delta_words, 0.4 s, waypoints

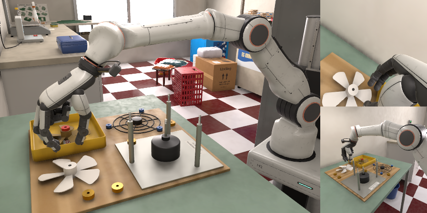R -245 363 661, 0 100 0, -93 0 -38, 38, tips 21 37 176, 34 96 178, 9 96 178, -14 57 93, -30 56 84. Base. Camera 1272, 0 37 93, 100 0 0

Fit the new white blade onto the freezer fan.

R right 15 down 19 near 43 ccw 3 open 1t500500500i500500500m500500500r500500500l501500500 B500500500
